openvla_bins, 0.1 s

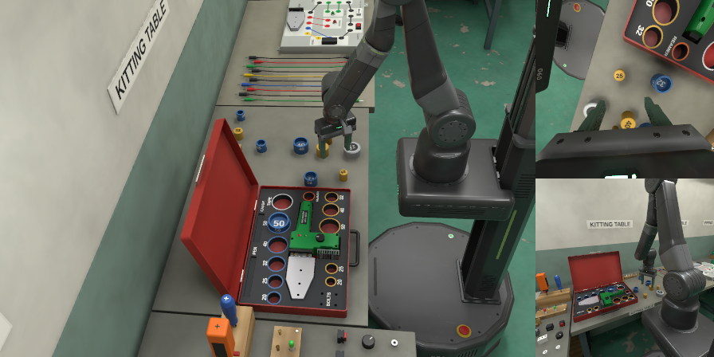R 201 -86 1584, 8 69 72, -93 31 -20, 69. Base. Camera 1191, -9 -69 -72

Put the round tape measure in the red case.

139 119 138 128 128 128 161 128 128 128
